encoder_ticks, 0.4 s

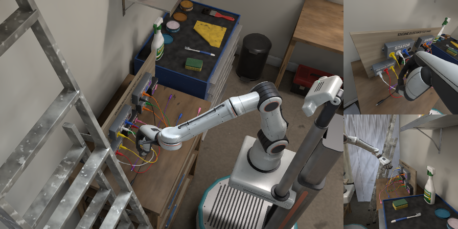R joints -39 14 104 -63 62 108, 622 285 186, 27 24 -93, 61 -79 -3, 0, tips 24 56 155, 27 75 157, 9 61 105, -14 57 94, -30 55 84. Torso joints 517. Base. Camera 176 1174 1737, 20 -58 -79, -92 -38 5
1609,2206,3226,1326,2757,3274,0,24,56,155,27,75,157,9,61,105,-14,57,94,-30,55,84,517,0,0,2048

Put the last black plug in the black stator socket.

1558,2237,3350,1125,2570,3516,0,25,59,153,27,71,156,9,61,101,-14,57,91,-29,56,81,517,0,0,2048
